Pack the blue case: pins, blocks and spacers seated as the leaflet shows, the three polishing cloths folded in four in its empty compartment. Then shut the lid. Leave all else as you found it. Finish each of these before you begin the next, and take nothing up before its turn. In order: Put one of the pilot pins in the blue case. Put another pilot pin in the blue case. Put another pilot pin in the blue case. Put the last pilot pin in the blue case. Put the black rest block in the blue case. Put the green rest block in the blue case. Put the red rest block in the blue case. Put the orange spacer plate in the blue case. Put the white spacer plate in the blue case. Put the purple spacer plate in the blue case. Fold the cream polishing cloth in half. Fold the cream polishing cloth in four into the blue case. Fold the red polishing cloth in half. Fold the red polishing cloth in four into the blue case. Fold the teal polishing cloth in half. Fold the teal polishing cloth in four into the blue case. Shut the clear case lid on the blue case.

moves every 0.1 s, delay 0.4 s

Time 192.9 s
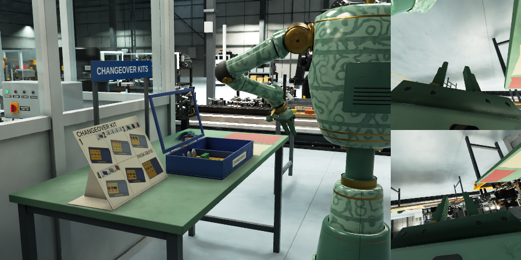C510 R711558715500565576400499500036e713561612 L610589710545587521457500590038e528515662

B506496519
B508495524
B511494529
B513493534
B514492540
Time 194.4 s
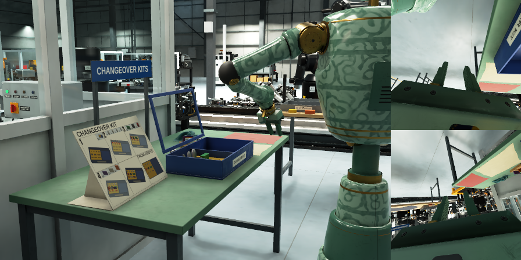C510 R684558746474565572406499466036e721561649 L591589707535587535429500571038e530515634

B530484580
B530483583
B530483584
B531483585
B532483586
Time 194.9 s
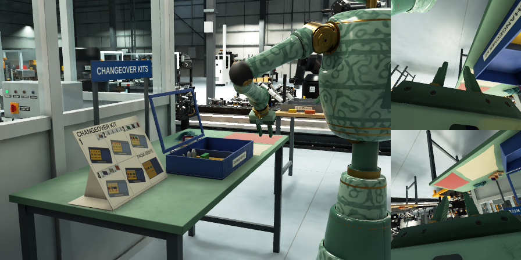C510 R657558762456565562418499442036e718561679 L578589700525587544413500549038e538515613

B532483587
B532483588
B532483588
B532483587
B532483587
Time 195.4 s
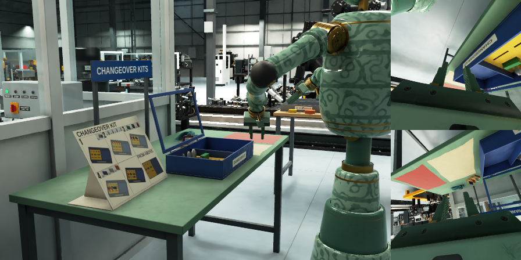C510 R621558772439565545440499420036e705561712 L565589688510587549402500519038e555515593

B531483586
B531483584
B530483583
B530484581
B529485579
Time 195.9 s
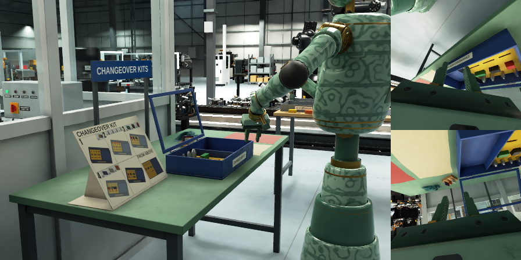C510 R579558768427565520473499404036e681561740 L556589670492587549401500483038e577515579

B528485576
B526485573
B525485570
B524486566
B523487563
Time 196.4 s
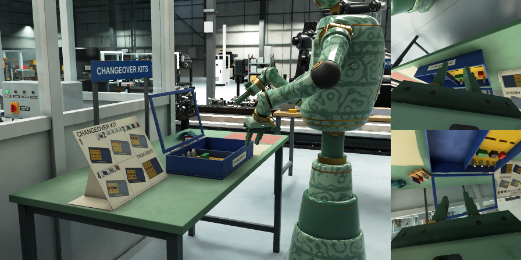C510 R546558754424565497503499400036e652561757 L554589653478587545411500455038e602515573

B522488559
B520489555
B518490551
B516490546
B515491541
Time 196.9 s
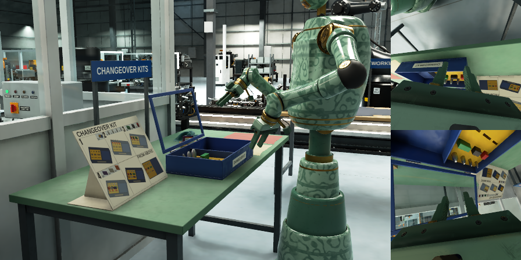C510 R523558735427565479527499404036e624561765 L556589640467587538425500434038e623515574

B513492536
B511493531
B509494526
B508496521
B506497516
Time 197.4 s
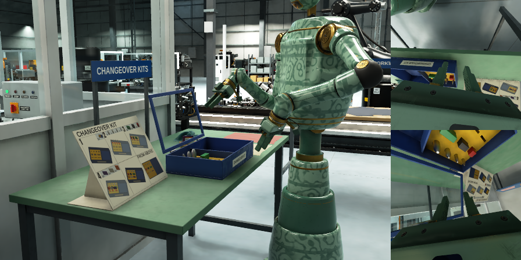C510 R510558719432565466544499410036e604561766 L559589631461587531438500422038e637515577

B503498510
hold
hold
hold
hold
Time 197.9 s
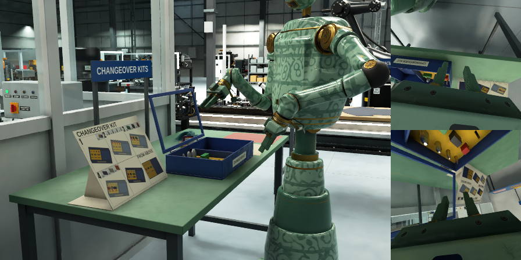C510 R505558710435565461551499414036e593561765 L561589626459587528444500417038e644515580

R502502505500500499486
R504505511
R507508517501500499500
R509511522502500498500
R511514528502500497500
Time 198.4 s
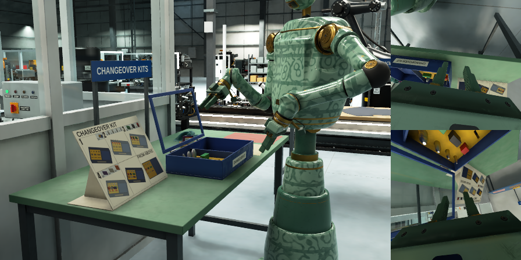C510 R505558710435565460551499414036e593561765 L562589626459587528445500417038e645515580

R512516533502500497500
R513517536502501497500
R514518538502501496500
R514518538502501496500
R514517538502501496500
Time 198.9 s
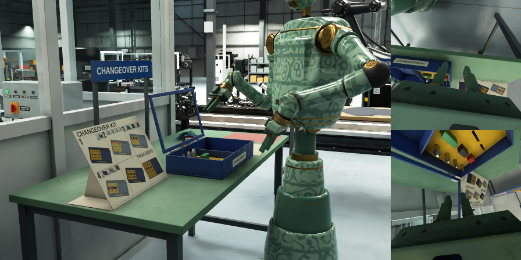C510 R510564722437568462551499414022e598561773 L562589626459587528445500417038e645515580

R513517538502501497500
R513516539502501497500
R513516539502502496500
R513516539503502496500e520486523
R512515540503502497500e520485521
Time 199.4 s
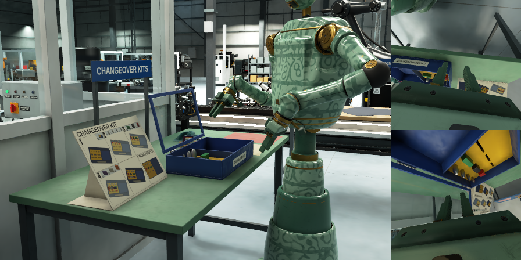C510 R517573742441573465550499413022e609558790 L562589626459587528445500417038e645515580

R512514540502502497500e519483521
R512513541502503497500
R512513541502504496500
R511512542502504496500
R510510542502504497500
